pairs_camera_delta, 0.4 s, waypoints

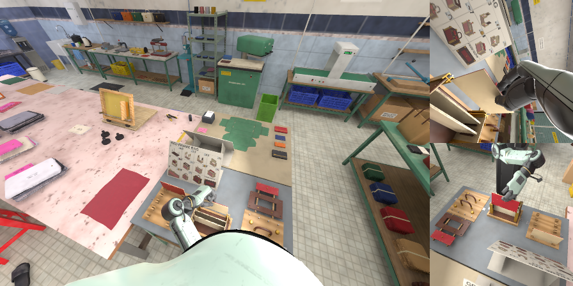R -18 318 773, 53 64 55, 33 -76 56, 0, tips 19 46 148, 31 64 150, 8 66 150, -14 52 67. Base. Head 23 46. Camera 1011, 0 -70 -72

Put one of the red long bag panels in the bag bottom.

position x=-1 y=+6 z=+7 rotation rx=+0.4 ry=-0.5 rz=+0.5 thumb thumb_x=+2 thumb_y=+15 thumb_z=-5 index index_x=-2 index_y=-8 index_z=-3 middle middle_x=-1 middle_y=-6 middle_z=-3 ring ring_x=+0 ring_y=+0 ring_z=+0 | base forward=+0 left=+0 turn_left=+0.0
